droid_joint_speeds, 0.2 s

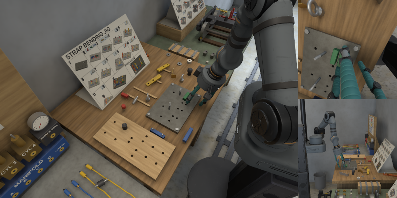R joints -73 136 45 127 96 14 -122, 318 -126 31, 26 -5 -96, -66 -74 -14, 62. Torso joints 864. Base. Camera 298 487 741, 25 -58 -77, -93 -37 -2

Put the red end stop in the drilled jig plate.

[0.53, -0.35, -0.37, 0.32, -0.42, 0.02, 0.23, 0.52, 0.000, 0.000, 0.000, 0.00]
